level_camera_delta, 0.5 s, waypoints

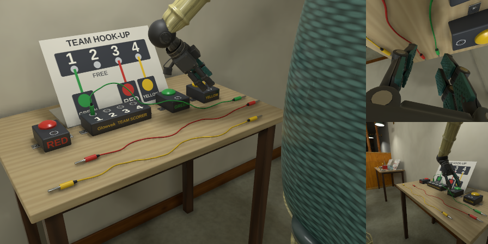R 71 391 1149, 60 75 29, -9 -30 95, 46. Camera 513, -1 43 90, 100 1 0

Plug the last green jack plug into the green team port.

R623527587489463443500
